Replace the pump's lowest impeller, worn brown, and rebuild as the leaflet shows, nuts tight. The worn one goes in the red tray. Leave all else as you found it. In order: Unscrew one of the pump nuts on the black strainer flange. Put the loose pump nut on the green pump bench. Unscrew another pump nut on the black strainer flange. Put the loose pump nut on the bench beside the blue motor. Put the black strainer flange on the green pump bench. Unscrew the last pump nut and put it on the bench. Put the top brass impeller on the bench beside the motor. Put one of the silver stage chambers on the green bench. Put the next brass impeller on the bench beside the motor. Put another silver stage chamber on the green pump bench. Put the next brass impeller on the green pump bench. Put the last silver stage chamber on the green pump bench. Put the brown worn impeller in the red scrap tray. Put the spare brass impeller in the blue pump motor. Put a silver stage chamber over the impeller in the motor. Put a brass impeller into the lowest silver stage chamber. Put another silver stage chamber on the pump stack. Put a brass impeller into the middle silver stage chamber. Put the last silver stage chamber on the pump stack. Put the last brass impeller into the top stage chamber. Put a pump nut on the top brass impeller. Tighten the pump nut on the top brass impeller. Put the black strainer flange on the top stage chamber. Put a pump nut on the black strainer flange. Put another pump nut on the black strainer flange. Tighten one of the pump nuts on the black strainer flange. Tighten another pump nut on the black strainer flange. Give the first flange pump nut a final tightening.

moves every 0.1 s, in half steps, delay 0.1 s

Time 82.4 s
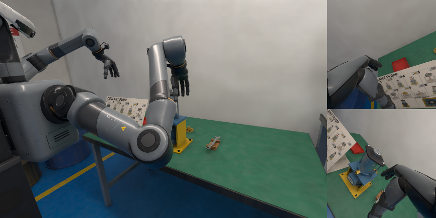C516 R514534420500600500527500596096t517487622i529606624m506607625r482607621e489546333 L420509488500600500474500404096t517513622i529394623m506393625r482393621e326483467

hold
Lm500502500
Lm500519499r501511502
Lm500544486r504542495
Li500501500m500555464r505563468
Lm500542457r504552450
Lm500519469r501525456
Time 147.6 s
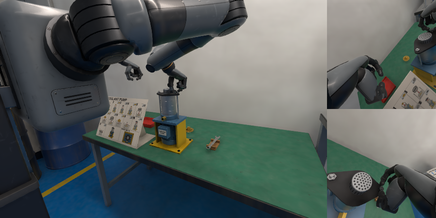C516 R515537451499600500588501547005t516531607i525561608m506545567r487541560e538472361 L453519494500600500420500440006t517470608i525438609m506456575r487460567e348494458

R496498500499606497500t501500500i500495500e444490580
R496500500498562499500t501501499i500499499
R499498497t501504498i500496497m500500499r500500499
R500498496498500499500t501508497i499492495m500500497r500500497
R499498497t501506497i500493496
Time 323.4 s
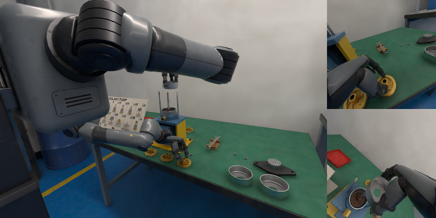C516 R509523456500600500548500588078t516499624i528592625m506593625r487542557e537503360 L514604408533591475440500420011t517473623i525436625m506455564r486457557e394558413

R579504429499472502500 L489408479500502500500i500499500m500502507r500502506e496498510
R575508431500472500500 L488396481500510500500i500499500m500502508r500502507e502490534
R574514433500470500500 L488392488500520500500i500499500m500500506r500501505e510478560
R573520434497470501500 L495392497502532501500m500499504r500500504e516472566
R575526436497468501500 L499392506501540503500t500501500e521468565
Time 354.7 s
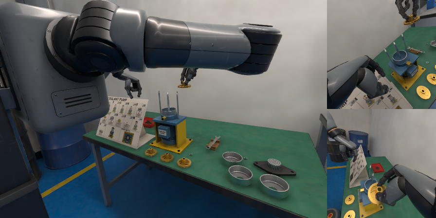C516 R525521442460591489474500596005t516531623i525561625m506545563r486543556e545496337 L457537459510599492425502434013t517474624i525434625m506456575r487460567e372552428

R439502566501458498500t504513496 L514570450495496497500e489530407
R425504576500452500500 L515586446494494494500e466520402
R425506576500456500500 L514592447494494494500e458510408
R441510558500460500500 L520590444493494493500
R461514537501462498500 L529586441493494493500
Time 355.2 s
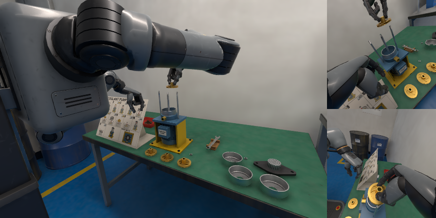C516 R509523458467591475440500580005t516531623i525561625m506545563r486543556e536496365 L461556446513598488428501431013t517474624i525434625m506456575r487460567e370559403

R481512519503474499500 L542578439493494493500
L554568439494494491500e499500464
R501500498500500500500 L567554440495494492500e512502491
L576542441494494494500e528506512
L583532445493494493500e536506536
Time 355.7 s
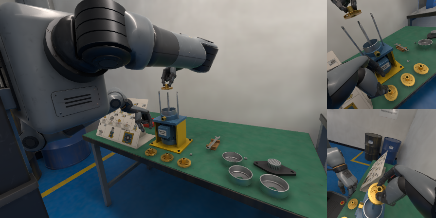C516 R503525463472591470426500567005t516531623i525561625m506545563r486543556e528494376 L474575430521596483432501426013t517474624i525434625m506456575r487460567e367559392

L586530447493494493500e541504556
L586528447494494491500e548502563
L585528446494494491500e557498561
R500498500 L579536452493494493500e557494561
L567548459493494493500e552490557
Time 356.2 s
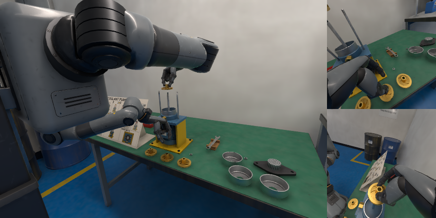C516 R504526463472591470426500568005t516531623i525561625m506545563r486543556e528495376 L498584415528594478437501423013t517474624i525434625m506456575r487460567e380560405

L546552474494494494500e535488547
L521546489496496495500e513492524
L506530499e500498507
hold
L500500500498500499500
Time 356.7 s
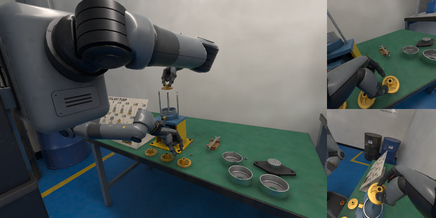C516 R504526463472591470426500568005t516531623i525561625m506545563r486543556e528494376 L508596408532591476440500420013t517474624i525434625m506456575r487460567e388558414

hold
hold
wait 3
L499498502
hold
hold
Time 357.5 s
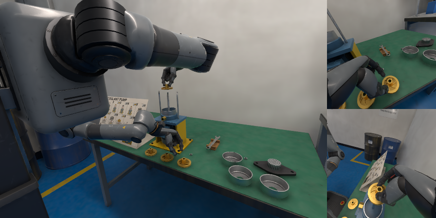C516 R504526463472591470426500568005t516531623i525561625m506545563r486543556e528494376 L508596408533591475440500420013t517474624i525434625m506456575r487460567e388558414

hold
R499502497
R499506497500498500500
R499510497
R499510497500498500500
R499510497500498500500
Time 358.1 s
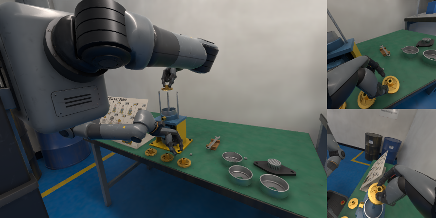C516 R503527462472591469426500567005t516531623i525561625m506545563r486543556e528495376 L508596408533591475440500420013t517474624i525434625m506456575r487460567e388558414

R498510499
R500512500
R500510500
R500510500
R500510500
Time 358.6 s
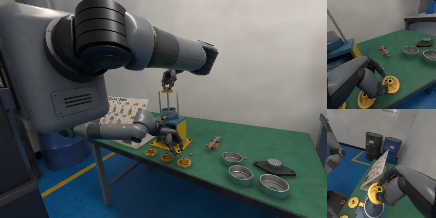C516 R503530462473591469425500566005t516531623i525561625m506545563r486543556e528497376 L508596408533591475440500420013t517474624i525434625m506456575r487460567e388558414

R500512500
R500510500
R498510499
R498510499
R500510500
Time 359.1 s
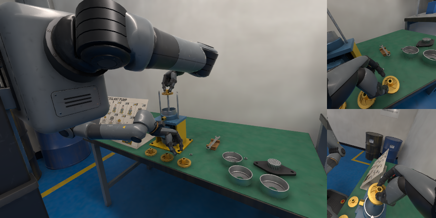C516 R503533462473591469425500566005t517531623i525561625m506545563r486543556e528498376 L508596408533591475440500420013t517474624i525434625m506456575r487460567e388558414

R499512502
R497508501
hold
hold
R499520502 L519516500500510500500
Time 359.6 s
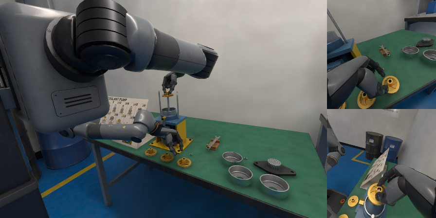C516 R504535462473591469425500566005t517531623i525561625m506545563r486543556e528499375 L508596408533591475440500420013t517474624i525434625m506456575r487460567e388558414

R499542502 L537532501500518500500
R499554502 L534538502500516500500
R499558502500502500500e497518498 L520538503500510500500
R497558501 L507532500
R497554501 L501524498t500497500i500503500
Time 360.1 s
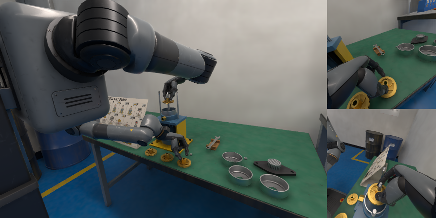C516 R504546462472591469426500567006t517531623i525561625m506545563r486543556e527503375 L515604408529591472431499427013t517474624i525434625m506456575r487460567e394557417

R499550502 L498514499t500495500i500505500
R499544502 L499504502
R499530502 Lt500501500i500505500
R497516501 L499500502t500499500i500501500
R499510502 Lt500494498i500505498m500500499r500500499
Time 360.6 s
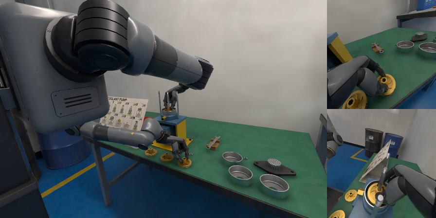C516 R504559462472591469426500567006t517531623i525561625m506545563r486543556e524508376 L515607408530591471431500428008t517471624i525438625m506456575r487460567e394557416

R499510502 Lt500488497i499509497m500500497r500500497
Lt501486496i499512495
Li499512496m500500497r500500497
Lt503488497m500500497r500500497
Lm500500497r500500497
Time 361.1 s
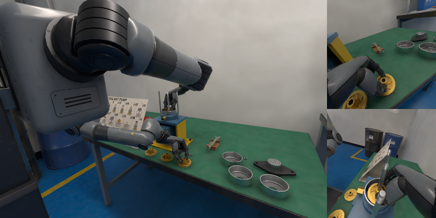C516 R504561462472591469426500567006t517531623i525560625m506545563r486543556e524509376 L515607408530591472431500428005t515469623i525440624m506456572r487460564e394557416

Rt501513496i499489496 Lm500500497r500500497
Lm500500497r500500497
R499500502t501510497i499492497
Rt501504499i500497499 Lm500500497r500499498
R499500502t501500500i500501500
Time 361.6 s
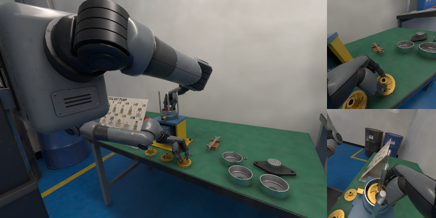C516 R503561462473591469426500567006t517530623i525561625m506545563r486543556e524509376 L515607408530591472431500428005t516469623i525439625m506456566r487459559e394557416

Rt501499500i500502500
Rt500499500i500502500 Lt504488497m500499498r500499499
Rt500498500i500503500
Rt500498500 L500500500
hold
hold
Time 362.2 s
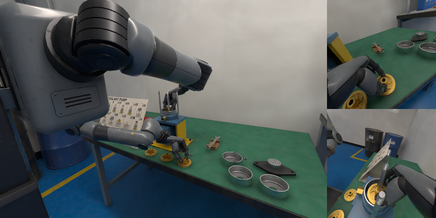C516 R503561462473591469426500567011t517527624i525564625m506545563r486543556e524509376 L515607408530591472431500427005t516469623i525439625m506455563r487458557e394557416

Ri500501500m500500501r500500501
R500498500500502500500m500499505r500499505
Ri500501500m500498507r500497506
R501496498m500499507r500498507
R500476500m500500506
R500450500r500500503
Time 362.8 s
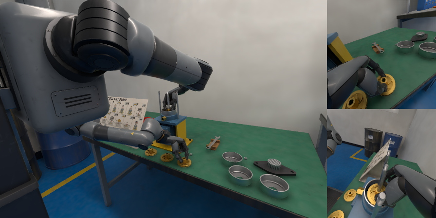C516 R503560462472591470426500568012t517526624i525566625m506543570r487541562e524509376 L515607408530591472431500428005t516469623i525439625m506455563r487458557e394557416

R498426499m500500503r500500502
R499416497e517466496
R498414499r500500501e514460499
R501414498e512460500
R511422490503498499500
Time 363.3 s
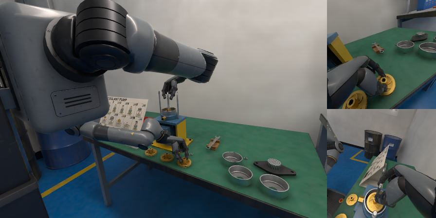C516 R503541462472591470427500568012t517526624i525566625m506543574r487541566e528501375 L515607408530591472431500428005t516469623i525439625m506455563r487458557e394557416

R526434476504498498500
R549466455505498496500
R570496440506498494500
R578512433505498496500
R580514431505498496500e532504433
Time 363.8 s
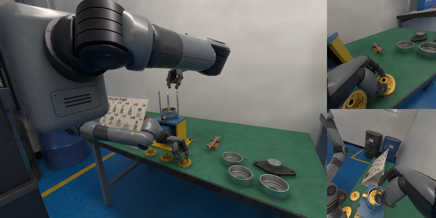C516 R514528454476593474426500567012t517526624i525566625m506543574r487541566e535497366 L515607408530591472431500428005t516469623i525439625m506455563r487458557e394557416

R577514432506498494500e529498433
R576514434506496494500
R577514432508496495500
R578516433508498495500
R577518435506498494500
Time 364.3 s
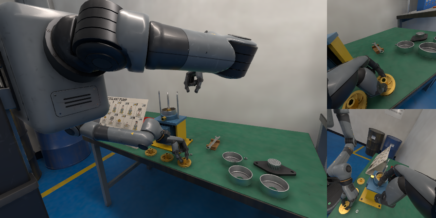C516 R535532435481596479424499565012t517526624i525566625m506543574r487541566e542498348 L515607408530591471431500428005t517469623i525439625m506455563r487458557e394557416

R576522434506498494500
R573532434507498493500
R571542438507498493500e504502455
R566552442507498493500e502502462
R560562448509496494500
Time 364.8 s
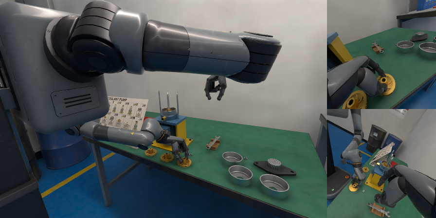C516 R556540418488598486423499564012t517526624i525566625m506543574r487541566e544500334 L515607408530591472431500428005t516469623i525439625m506455563r487458557e394557416

R553574455510496492500
R545584462510498492500
R533592469508498491500
R526596476507498493500 Lt504489497i499513495r500499499
R518596485507498493500
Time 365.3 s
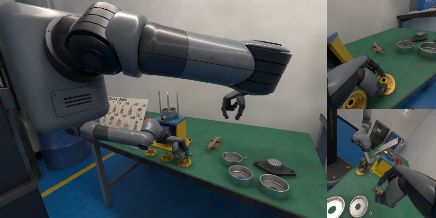C516 R570561406495600494421499562012t517526624i525566625m506543574r487541566e543506326 L515607408530591472431500428005t516469623i525439625m506455563r487458557e394557416

R510588492507498493500e491528499
R503570495506498494500e493520500
R502546497
R500522500502500497500
R500506500501500498500
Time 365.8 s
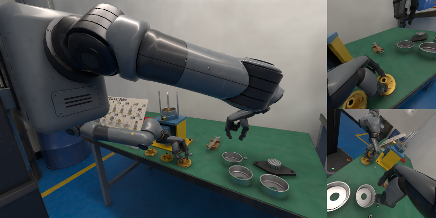C516 R573582403499600499420500560012t517526624i525566625m506543574r487541566e541513327 L515607408530591472431500428006t517469623i525440625m506455563r486457556e394557416

hold
hold
Ri500501500
Rt500496501i501506502m500500505
Rt499485502i502517503m500502521
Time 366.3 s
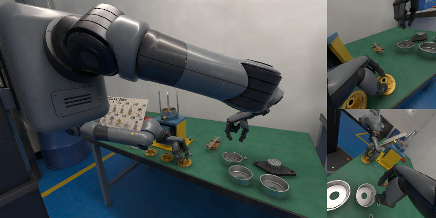C516 R573583403500600500420500560012t517526624i525566625m506543574r487541566e541513327 L515607408530591472431500428006t517469623i525440625m506455563r486457556e394557416

Rt500472501i503530501m500523541
Rt500470498i503530497m500556543
Rt500475496i502522496m500554528
Ri501512497m500541509
Rt500493498m500518499
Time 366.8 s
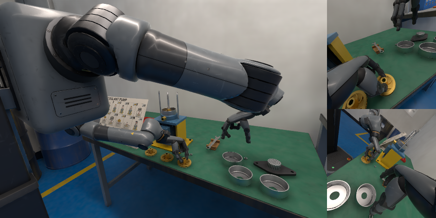C516 R573583403500600500420500560084t517494624i529601625m506589625r487541566e541513327 L515607408530591472431500428006t517469623i525440625m506455563r486457556e394557416

Rm500508499
hold
R500506500t500501501i500499500m500499500
R500528500
R499548502i500501500
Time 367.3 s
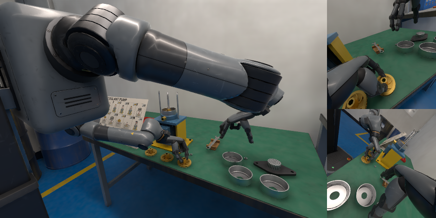C516 R573584403500600500420500560096t517487622i529604624m506606625r487541566e540513327 L515607408530591472431500428006t517469623i525440625m506455563r486457556e394557416

R499552502
R499542502
R500522500
hold
hold
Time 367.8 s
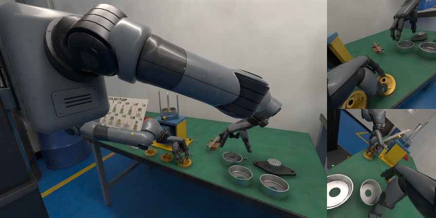C516 R573595404500600500420500560096t517489622i529603624m506605624r487541566e538518332 L515607408530591472431500428006t517469623i525440624m506455563r486457556e394557416

R498500499
hold
hold
R498502499
R489522495
R480542495
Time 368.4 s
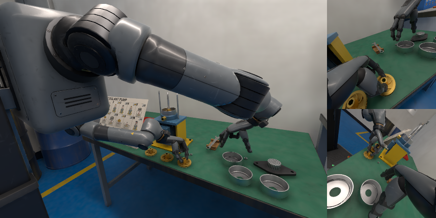C516 R573595403500600500420500560096t517489622i529603624m506605624r487541566e538518332 L515607408530591472431500428006t517469623i525440624m506455563r486457556e394557416

R483550497
R492548498
R497540498
R497528501
R499514502
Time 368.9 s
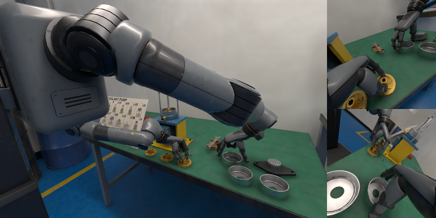C516 R570607402500600500420500560096t517489622i529603624m506605624r487541566e536523334 L515607408530591472431500428006t517469623i525440624m506455563r486457556e394557416

hold
hold
Rt500505501i500498500m500497500
Rt500510501i499493500m500491500
Rt500513501i499490500m500488500
Rt500500501m500488500
